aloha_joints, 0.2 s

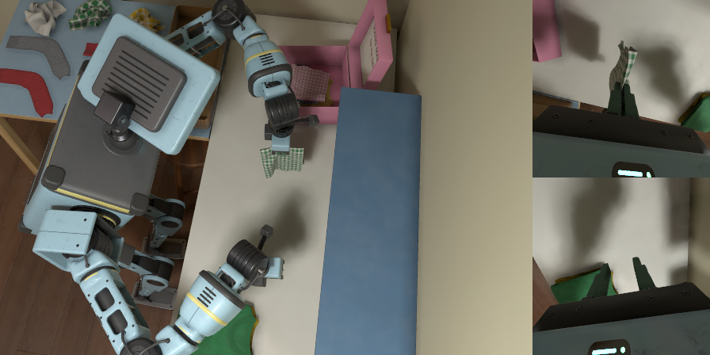R joints 130 54 -85 110 95 -85 -34, 518 -228 994, 21 17 -96, 98 0 21, 40. L joints 149 28 -107 97 114 -85 68, 507 122 1017, 1 1 -100, 7 -100 0, 3. Torso joints 365. Base. Camera 578 -639 2399, -7 43 -90, 99 13 -1
[2.606, 0.492, -1.869, 1.691, 1.996, -1.482, 1.184, 0.02, 2.264, 0.941, -1.483, 1.927, 1.661, -1.485, -0.590, 0.37, 0.365, 0.000, 0.000, 0.000]

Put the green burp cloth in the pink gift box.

[2.622, 0.575, -1.865, 1.684, 1.986, -1.539, 1.119, 0.04, 2.264, 0.940, -1.484, 1.928, 1.660, -1.485, -0.589, 0.37, 0.365, 0.000, 0.000, 0.000]
